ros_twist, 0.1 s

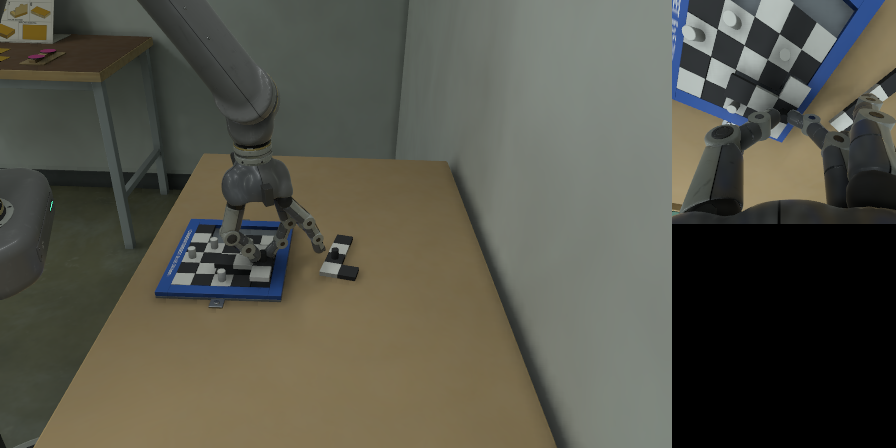R 497 -8 61, 4 2 -100, 99 11 4, 7, tips 0 -17 175, 30 103 173, 0 14 177, -30 95 176. Base. Camera 344 -804 588, 29 81 -51, 94 -33 3

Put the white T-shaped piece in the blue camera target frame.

twist: {linear: {x: -0.001, y: 0.001, z: -0.021}, angular: {x: 0.00, y: 0.00, z: 0.00}}
gripper: {position: 0.000}
thumb: {thumb_x: 0.000, thumb_y: 0.000, thumb_z: 0.000}
index: {index_x: 0.000, index_y: 0.000, index_z: 0.000}
middle: {middle_x: 0.000, middle_y: 0.000, middle_z: 0.000}
ring: {ring_x: 0.000, ring_y: 0.000, ring_z: 0.000}
cmd_vel: {linear: {x: 0.000, y: 0.000}, angular: {z: 0.00}}
